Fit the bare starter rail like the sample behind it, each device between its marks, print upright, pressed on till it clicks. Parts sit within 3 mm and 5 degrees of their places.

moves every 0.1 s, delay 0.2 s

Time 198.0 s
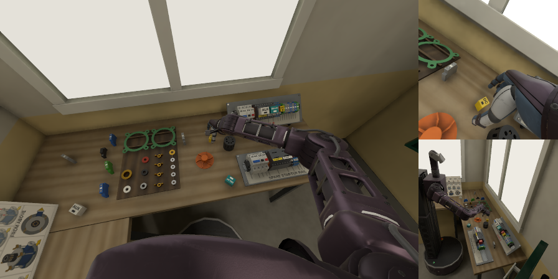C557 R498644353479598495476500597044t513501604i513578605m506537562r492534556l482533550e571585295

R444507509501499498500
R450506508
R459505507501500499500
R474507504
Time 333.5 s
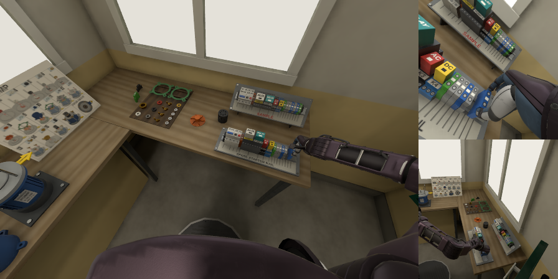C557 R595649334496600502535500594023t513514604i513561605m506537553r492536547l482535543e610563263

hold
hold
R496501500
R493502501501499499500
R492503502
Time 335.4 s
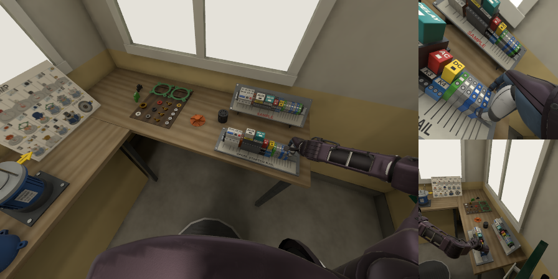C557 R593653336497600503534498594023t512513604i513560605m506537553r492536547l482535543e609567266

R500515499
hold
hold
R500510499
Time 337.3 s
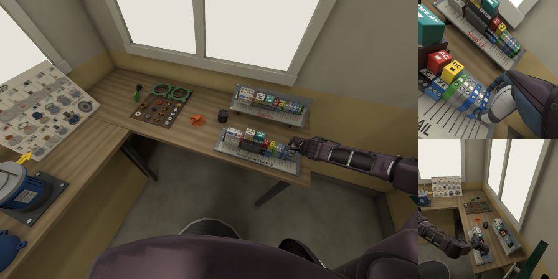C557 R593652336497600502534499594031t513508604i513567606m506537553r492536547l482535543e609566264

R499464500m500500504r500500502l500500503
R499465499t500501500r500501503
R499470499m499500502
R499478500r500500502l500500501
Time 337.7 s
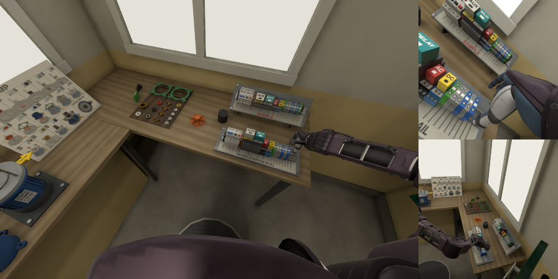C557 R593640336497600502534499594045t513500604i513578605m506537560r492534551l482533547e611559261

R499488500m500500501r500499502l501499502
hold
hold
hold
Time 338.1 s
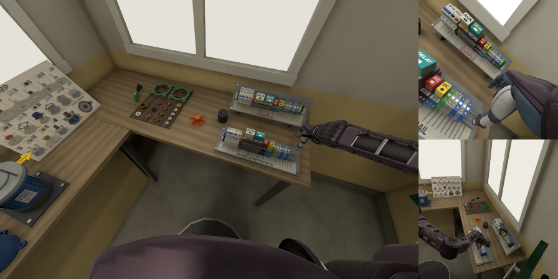C557 R593630336497600502534499594044t513501604i513578605m505537562r492534554l482533549e613556258

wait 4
B502501503
B508505510
B516511521
R497501503 B524517533
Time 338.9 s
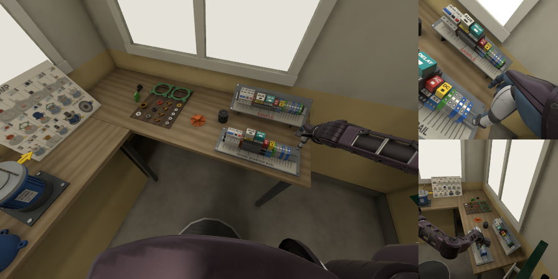C557 R592630336497600502534499594044t513501604i513578605m505537562r492534555l482533550e613556258

B531523544
B538529553
B544533562
B548537569
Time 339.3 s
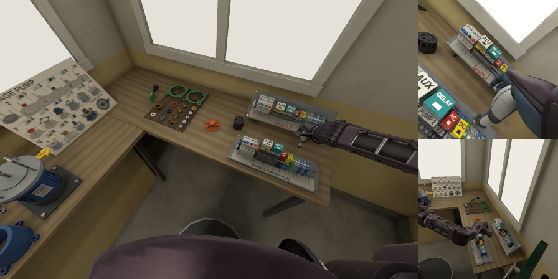C557 R592630336497600502534499594044t513501604i513578605m505537562r492534555l482533550e614556255

B551540574
B554542577
B554542578
B555543579
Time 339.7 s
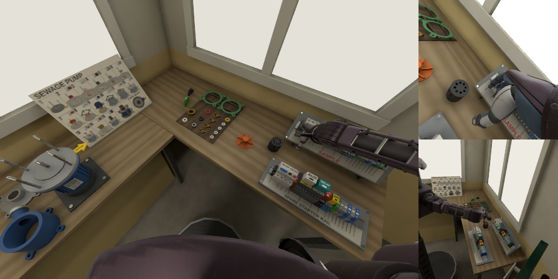C557 R592630336497600502534499594044t513501604i513578605m505537562r492534555l482533550e615556252

B553541576
B551539573
B547536567
B542533560
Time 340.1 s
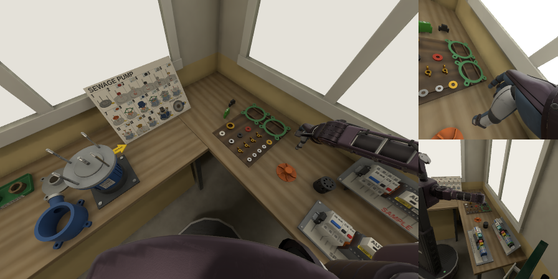C557 R592630335497600502534499594044t513501604i513578605m505537562r492534555l482533550e615556252

B537528552
B530522543
B523517533
B515511521
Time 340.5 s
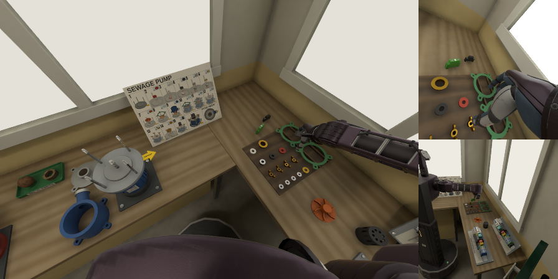C557 R593630335497600502534499594044t513501604i513578605m505537562r492534555l482533550e615556253

B508505510
hold
hold
hold
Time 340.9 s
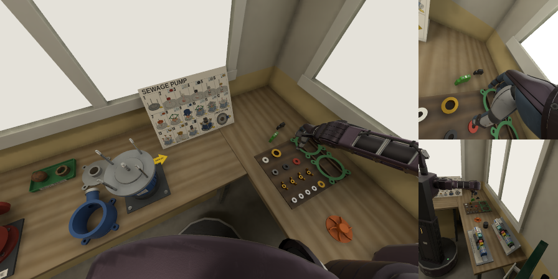C557 R593630335497600502534499594044t513501604i513578605m505537562r492534555l482533550e614556257

hold
hold
hold
hold
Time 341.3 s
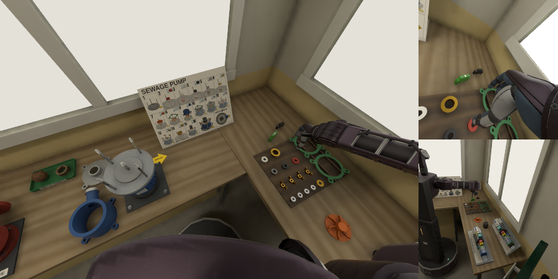C557 R592630336497600502534499594044t513501604i513578605m505537562r492534555l482533550e613556258

R497504507500503500500
R494510515500506499500
R491516523499510499500
R489518527499513499500
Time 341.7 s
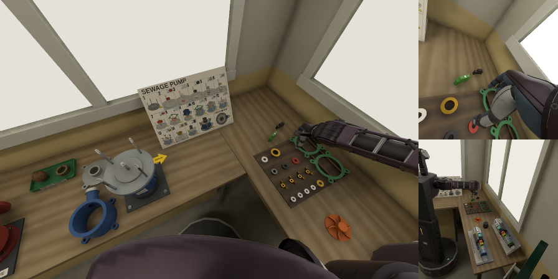C557 R592631338497600502536499593044t513501604i513578605m505537562r492534555l482533550e612556260

R489520529499515499500
R489520529500517499500
R489520529500517499500
R489519528499516499500
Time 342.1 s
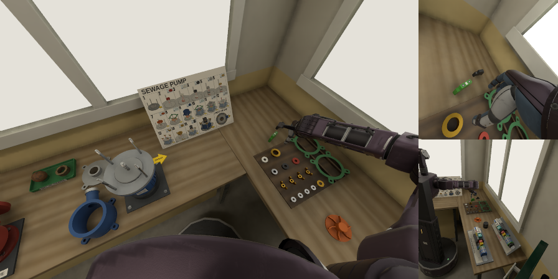C557 R588639348498600501552500585044t513501604i513578605m505537562r492534555l482533550e605561273

R491517526499513499500e468514531
R492516522500511499500
R495513514500507499500
R496511506500504499500
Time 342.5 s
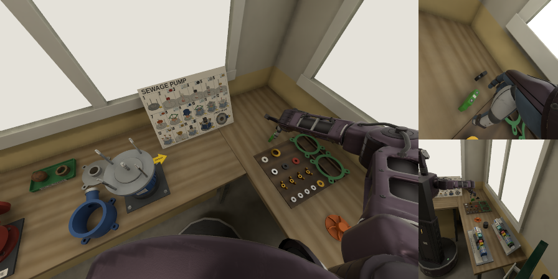C557 R585647359499600500569501573044t513501604i513578605m505537562r492534555l482533550e593568286

R498507501
R499503499
R499501499
hold
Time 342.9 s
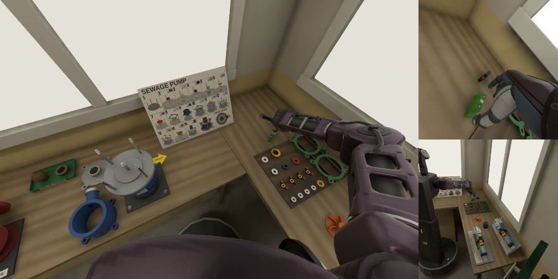C557 R584651362500600500572500569044t513501604i513578605m505537562r492534555l482533550e587572291

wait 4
R500498499
hold
hold
R499499499
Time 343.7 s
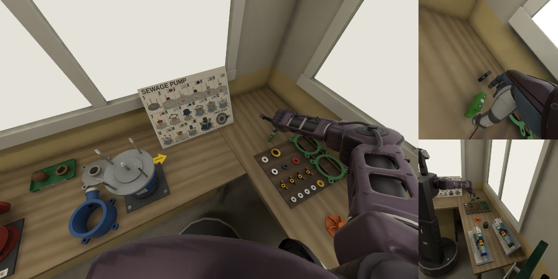C557 R584651362500600500572500569044t513501604i513578605m505537562r492534555l482533550e587572291

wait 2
R499505499500501500500
R499512499
R499513499
R499510499
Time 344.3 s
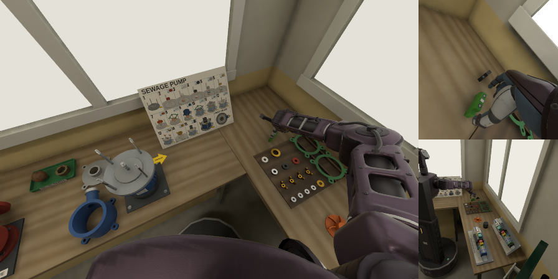C557 R584653362500600500573500569044t513501604i513578605m505537562r492534555l482533550e586572291

R499505499
hold
hold
Rt500507500i500494500
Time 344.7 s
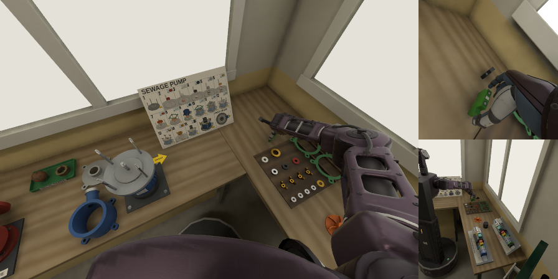C557 R584656362500600500573500569044t513501604i513578605m505537562r492534555l482533550e584575291

Rt500513500i500488500
Rt500512500i500488500
Rt500510500i500488500
Rt500509500i500488500
Rt500497500i500499500
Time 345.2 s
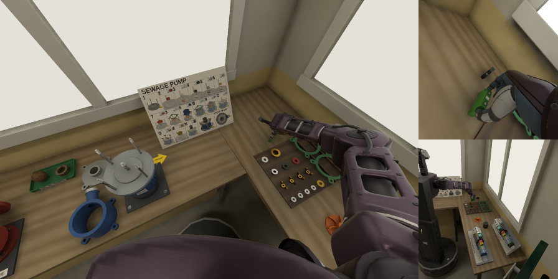C557 R584656362500600500573500569026t513512604i513566605m505537562r492534555l482533550e584575291

Rt501503500i501494499m500500499r500500499l500500499
Rt501510498i502488497m500500497r500500497l500500498
R499497499t501514498i502486497
R499489498m500500497l501500498
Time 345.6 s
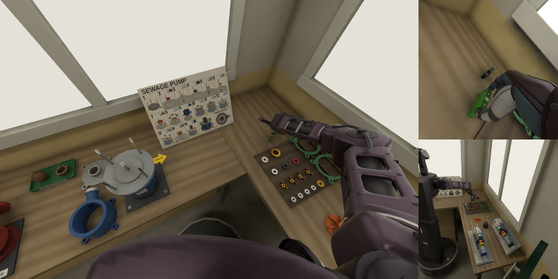C557 R584656362500600500573500569026t513512605i513563606m505537562r492534555l482533550e584575291

R499478497t501516497i502483496m500500497r500500498l501501498
R497466492i501483496r500500498e517477495
R495458486m500500497r500500498l500500498
R493453483
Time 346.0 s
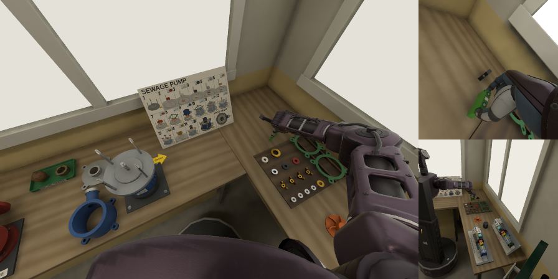C557 R584651361500600500573500569025t513513604i513563606m505537558r492534552l483533547e587573290

R493450482m500500498r500500498l500500498
R493451482m500500498r500500498
R494455483e515476487
R495463486e510480491
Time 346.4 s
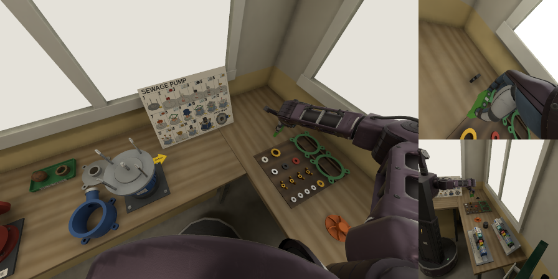C557 R582632355500600500573500568025t513513604i512563605m506537555r492534549l482533545e595562285

R496473490m500501499r499501499l500501499e507482493
R497485494e504489496
Re501495499
hold
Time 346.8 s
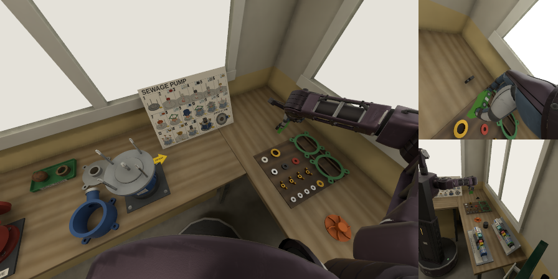C557 R580620350500600500573500568025t513513604i512563605m506537553r492534548l482534544e600554281

Rt500516497r500501499l500501499
hold
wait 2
B496497494
B488492484
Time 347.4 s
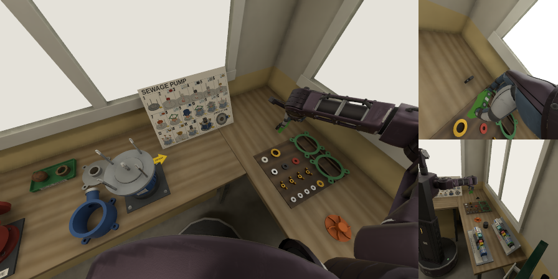C557 R580619350500600500573500568025t513513604i512563605m505538553r492535547l482535543e600553281

B479487472
Rt499515497r500501500 B470482461
B462478451
Rt500516497i503483496 B455474443
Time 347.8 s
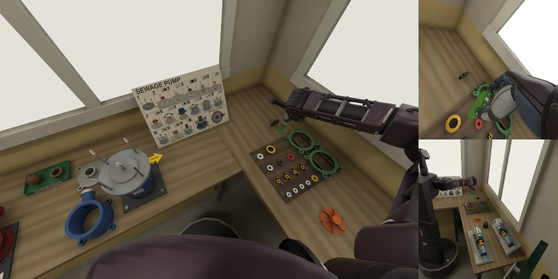C557 R581619349500600499573500568025t513513604i512563605m505538553r492535547l482535543e601553279

B451472436
B446469429
B442467424
B439466422
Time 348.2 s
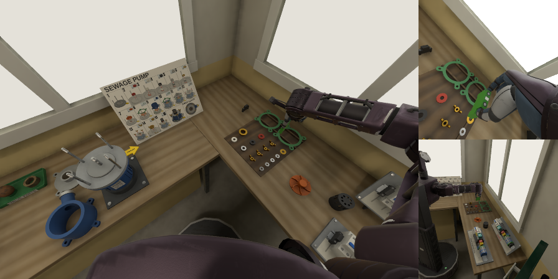C557 R580619349500600500573500568023t512514604i513561605m505538553r492536547l482535543e601553280

B439466421
B439467421
B442468425
B446470430
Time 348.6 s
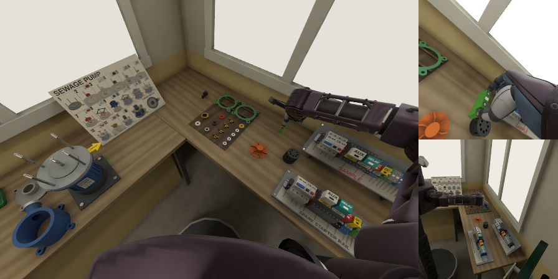C557 R580619349500600500573500568023t512514604i514561605m505538553r492536547l482535543e600553280

B452472436
Rt503516498 B457475443
R498500501 B463479452
B471483462
